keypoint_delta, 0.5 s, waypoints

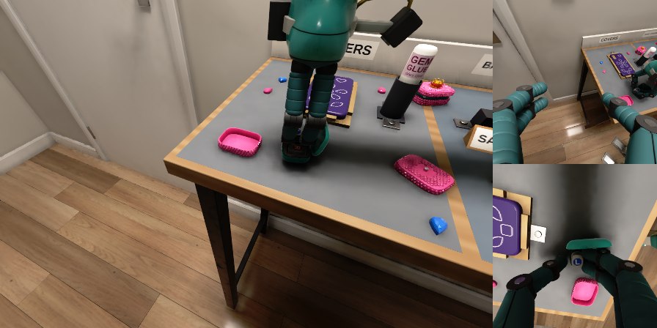R 66 162 233, -1 100 0, -15 0 -99, 19, tips 0 -19 146, 12 17 146, -12 17 146. L -235 -57 307, 51 64 58, 75 -1 -66, 75, tips 0 46 146, 12 -45 147, -12 -45 147. Base. Head -6 45. Camera 192, 0 70 71, 100 0 0

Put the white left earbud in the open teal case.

R499498498499499493501499508t500503498i500500500m500500500 L500500500504500497497500503t500500500i500500500m500500500 B500500500 E501500
